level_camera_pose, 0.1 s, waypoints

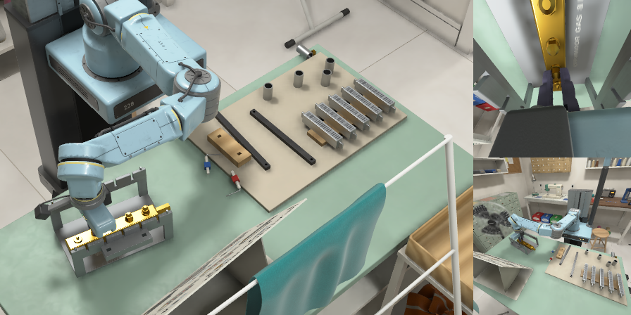R -256 1317 959, 0 100 0, 56 0 -83, 12. Camera 1369, 2 75 66, 100 -3 0
R436829490500600500556500417012

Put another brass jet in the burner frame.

R436829490500600500542500409019
